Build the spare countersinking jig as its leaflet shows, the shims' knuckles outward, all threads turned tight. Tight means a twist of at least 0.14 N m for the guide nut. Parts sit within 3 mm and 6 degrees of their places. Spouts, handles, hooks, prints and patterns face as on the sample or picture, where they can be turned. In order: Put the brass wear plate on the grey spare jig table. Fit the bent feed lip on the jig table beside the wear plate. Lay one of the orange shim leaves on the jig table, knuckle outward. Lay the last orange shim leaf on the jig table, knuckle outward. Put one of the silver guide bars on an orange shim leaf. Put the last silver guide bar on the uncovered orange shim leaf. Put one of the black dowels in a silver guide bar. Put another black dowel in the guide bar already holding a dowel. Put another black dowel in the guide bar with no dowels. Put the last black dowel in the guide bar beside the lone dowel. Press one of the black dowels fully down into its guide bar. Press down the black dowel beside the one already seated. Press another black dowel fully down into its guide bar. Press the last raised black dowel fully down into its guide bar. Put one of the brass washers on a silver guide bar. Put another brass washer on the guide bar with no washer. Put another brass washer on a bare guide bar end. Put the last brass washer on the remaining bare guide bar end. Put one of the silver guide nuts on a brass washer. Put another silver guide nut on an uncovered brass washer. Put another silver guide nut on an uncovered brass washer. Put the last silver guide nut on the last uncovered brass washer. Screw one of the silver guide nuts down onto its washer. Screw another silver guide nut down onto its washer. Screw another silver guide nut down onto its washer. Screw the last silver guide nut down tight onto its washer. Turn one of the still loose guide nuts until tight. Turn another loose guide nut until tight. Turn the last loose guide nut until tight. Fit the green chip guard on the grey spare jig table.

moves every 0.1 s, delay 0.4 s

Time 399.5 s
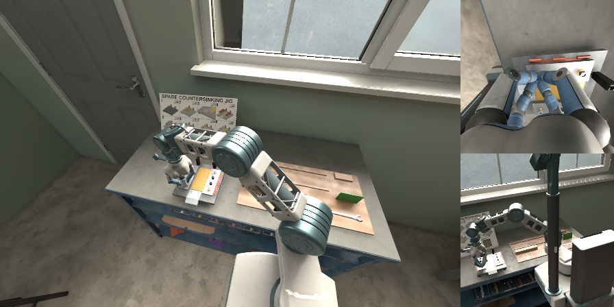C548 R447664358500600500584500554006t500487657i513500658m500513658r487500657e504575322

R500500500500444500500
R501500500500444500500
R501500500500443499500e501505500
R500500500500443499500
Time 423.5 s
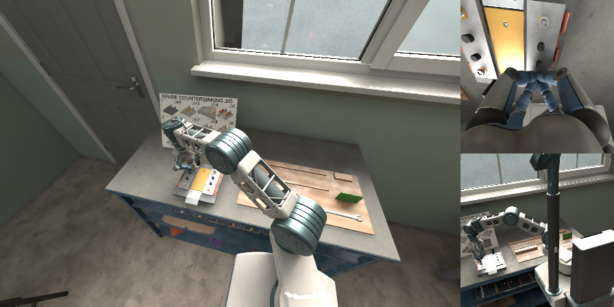C547 R452665381507599510458494591006t500488658i513500658m500512658r488500658e499583329

R500503501503556505500
R500504501504556506500e504509500
R501503500505557506500
R501503500504557506500i496500499
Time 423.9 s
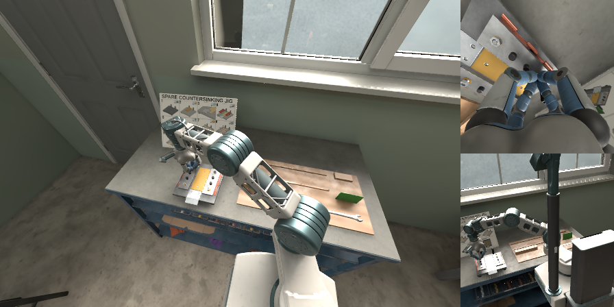C547 R452665381506599510528488595005t500488657i513500658m500512657r488500657e500584329

R500504501503556505500
R501503501503556505500t500502500
R501504501504557505500e501516499
R501504500504553505500
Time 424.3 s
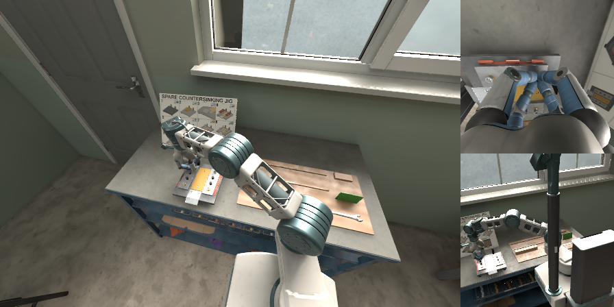C547 R452665381506599510589490544005t500488657i512500657m500512657r488500657e500587329

R501504500502534503500
R501504501501513501500m500497499
R501504500500503500500
Rt500503498
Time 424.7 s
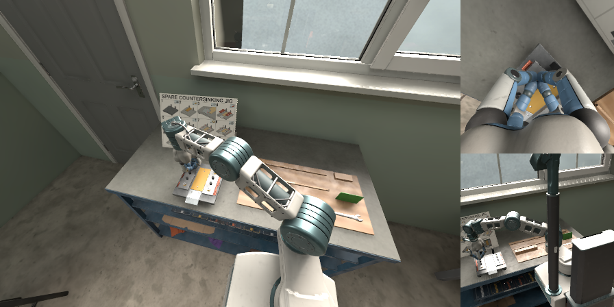C547 R452665381507599510590498456005t500488658i512500658m500512657r488500657e501593328

Ri497500498
R501503500i498500498
R500500500
R500497500500497499500
